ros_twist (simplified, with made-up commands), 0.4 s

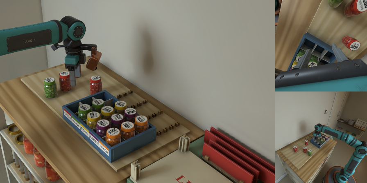R 635 223 173, 0 -1 -100, 46 89 0, 68. Camera 371 -1114 946, 32 79 -53, 93 -36 3

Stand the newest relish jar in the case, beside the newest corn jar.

twist: {linear: {x: -0.115, y: 0.200, z: -0.021}, angular: {x: -0.01, y: 0.00, z: 0.00}}
gripper: {position: 0.068}
